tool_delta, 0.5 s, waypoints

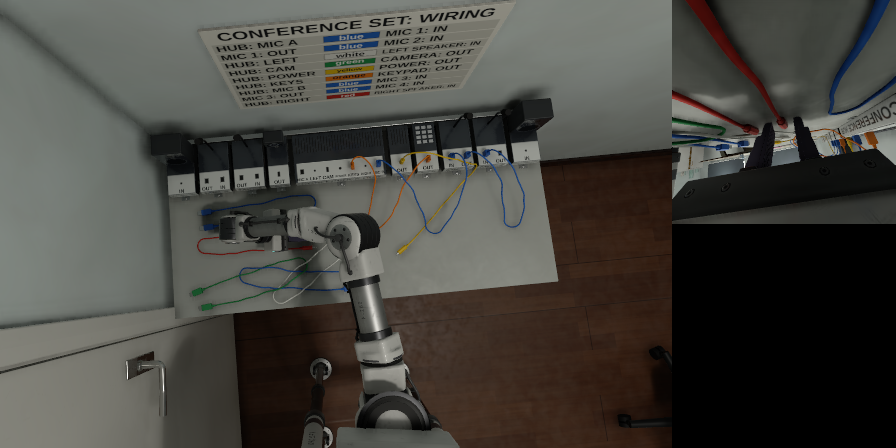R -92 1302 151, 76 65 5, -6 -1 100, 27. Base. Camera 1319, 0 99 13, 100 0 0

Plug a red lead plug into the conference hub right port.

R500500500500500500473 B500500500
